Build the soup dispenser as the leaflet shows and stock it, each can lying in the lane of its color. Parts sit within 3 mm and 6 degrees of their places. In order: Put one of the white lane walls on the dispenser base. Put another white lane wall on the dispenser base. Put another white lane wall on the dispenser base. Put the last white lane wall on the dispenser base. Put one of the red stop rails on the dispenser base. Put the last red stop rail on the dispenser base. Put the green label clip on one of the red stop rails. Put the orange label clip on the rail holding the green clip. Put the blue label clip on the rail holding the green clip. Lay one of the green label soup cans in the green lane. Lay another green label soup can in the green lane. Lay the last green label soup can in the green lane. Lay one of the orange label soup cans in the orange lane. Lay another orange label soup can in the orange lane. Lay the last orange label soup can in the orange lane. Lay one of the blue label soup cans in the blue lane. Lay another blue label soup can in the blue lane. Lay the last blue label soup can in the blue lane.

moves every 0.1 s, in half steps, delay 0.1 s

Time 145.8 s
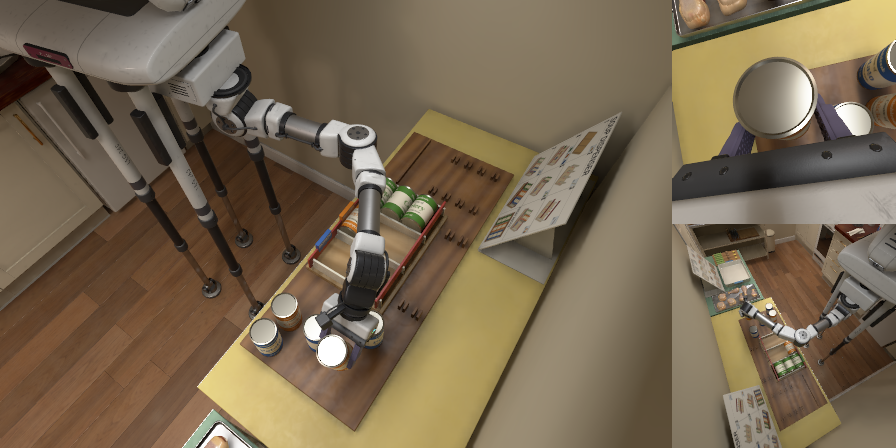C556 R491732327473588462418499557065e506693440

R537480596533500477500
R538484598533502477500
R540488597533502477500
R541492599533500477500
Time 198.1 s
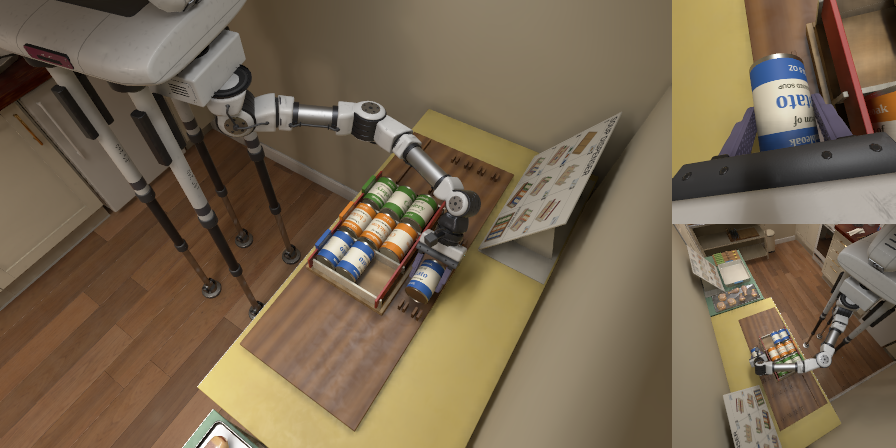C556 R546761376462577448418499558065e514714480

R499516498
R500518500
R500514500
R500508500
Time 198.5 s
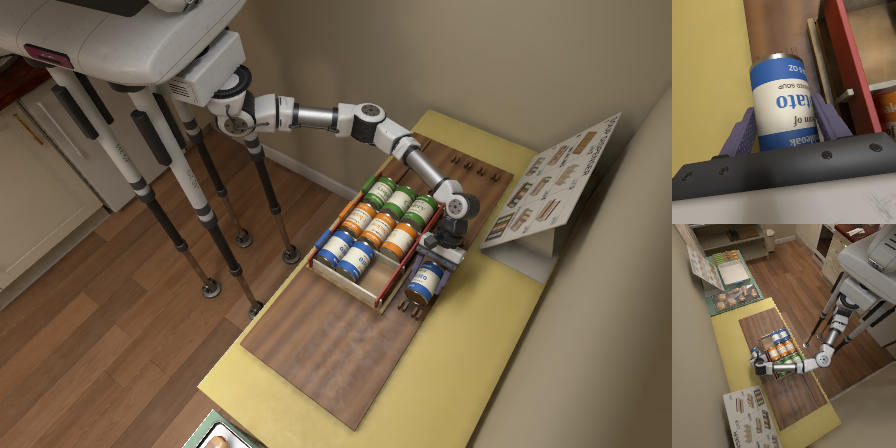C556 R546764376462576448418499558065e513717479

R500502500
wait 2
R500502500500500500510
R500502500500500500504
hold
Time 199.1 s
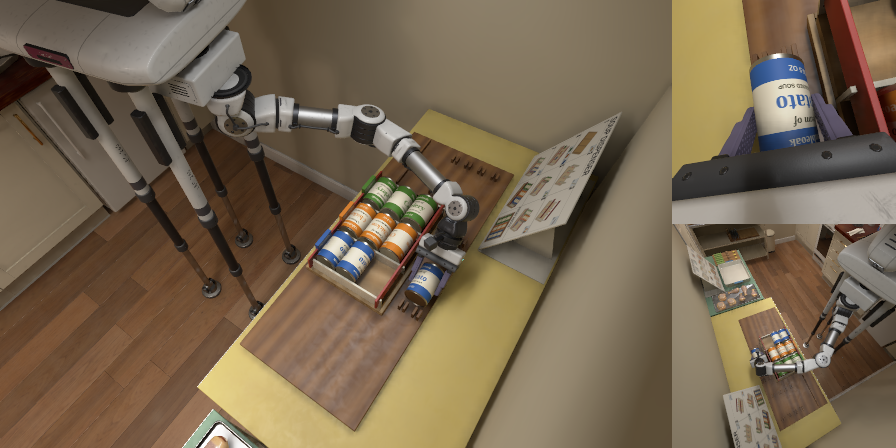C556 R546765376462576447418499558065e513717479

hold
hold
hold
hold
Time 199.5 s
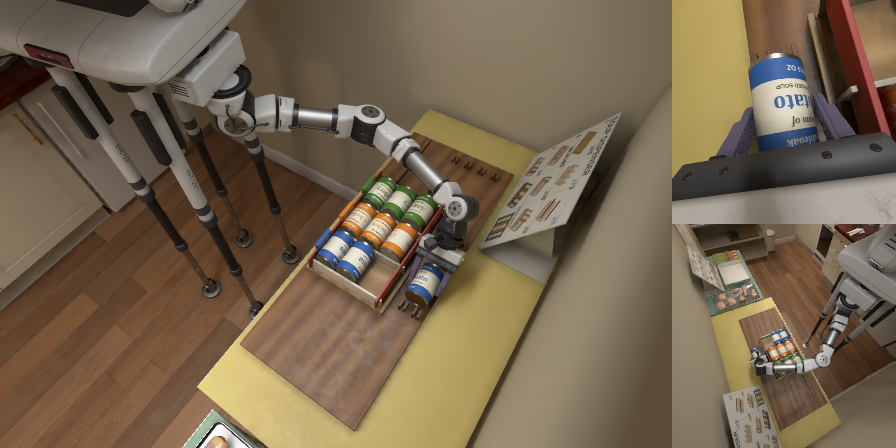C556 R546765376462576447418499558069e513717479

hold
R498478501
R498456501
R500436500
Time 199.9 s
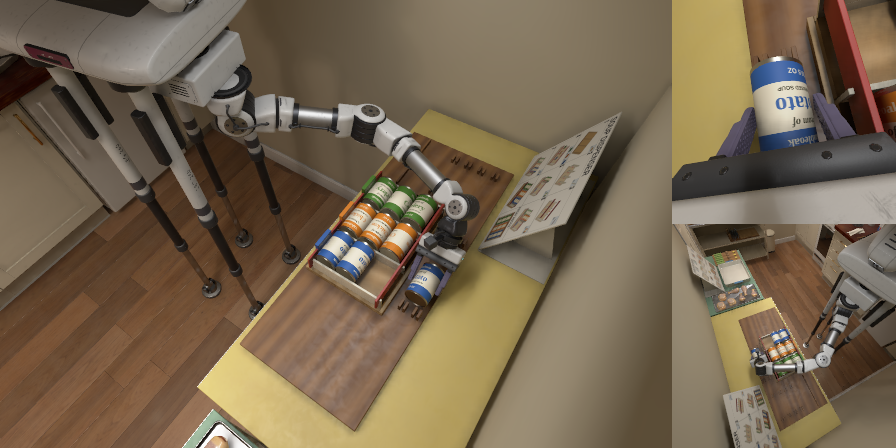C556 R546761376462576447418499558069e513715480

R500434500502498499500
R503452501507488501500
R503478501511478503500
R504492500514470504500
